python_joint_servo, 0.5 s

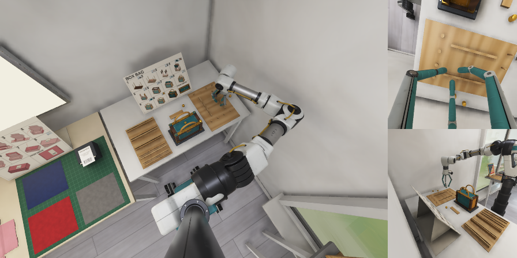R joints 29 77 -37 111 77 -87 44, 454 -488 105, -1 1 -100, 97 -26 -1, 32, tips 0 -23 200, 19 11 200, -19 11 199. Torso joints 424. Base. Camera 30 -39 1117, 31 -18 -93, -50 -87 0
arm.servo_j([0.513, 1.340, -0.653, 1.943, 1.341, -1.519, 0.767])
arm.gripper.move(0.032)
arm.move_thumb(0.000, -0.023, 0.200)
arm.move_index(0.019, 0.011, 0.200)
arm.move_middle(-0.019, 0.011, 0.199)
torso.move(0.424)
base.move(0.000, 0.000, 0.000)

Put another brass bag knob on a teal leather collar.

arm.servo_j([0.586, 1.220, -0.681, 1.511, 1.277, -1.480, 0.223])
arm.move_thumb(0.000, -0.022, 0.200)
arm.move_index(0.020, 0.011, 0.200)
